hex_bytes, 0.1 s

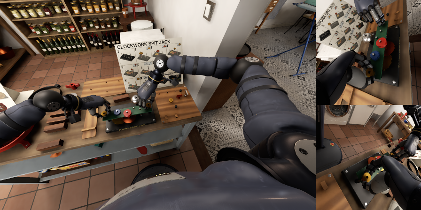R -51 479 341, 0 100 0, -75 0 -66, 21, tips 15 29 124, 23 65 125, 6 64 125, -10 41 58, -21 41 53. L -275 480 287, 0 100 0, -65 0 -76, 21, tips 16 -28 124, 25 -64 126, 6 -64 125, -10 -41 58, -21 -40 53. Base. Camera 1403, 0 82 58, 100 0 0

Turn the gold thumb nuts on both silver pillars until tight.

8017FB805805802A10EF98008008008008008008008008008008008008008008008068018067FB7FF9DAEF38008008008008008008008008008008008007FD7F87F4800800800
